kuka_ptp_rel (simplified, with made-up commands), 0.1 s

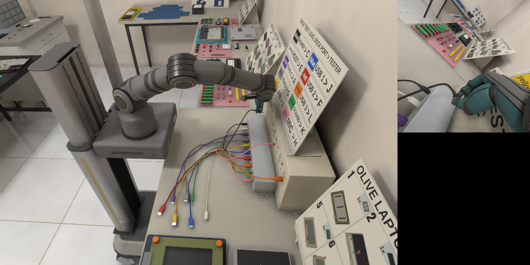R joints 26 54 47 80 -1 47 -81, 548 145 136, 4 0 -100, 12 99 0, 2, tips 20 32 103, 17 50 106, 3 44 104. Torso joints 586. Base. Camera 390 -709 776, -10 74 -67, 100 8 -5

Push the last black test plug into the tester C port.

GRIP(0.0)
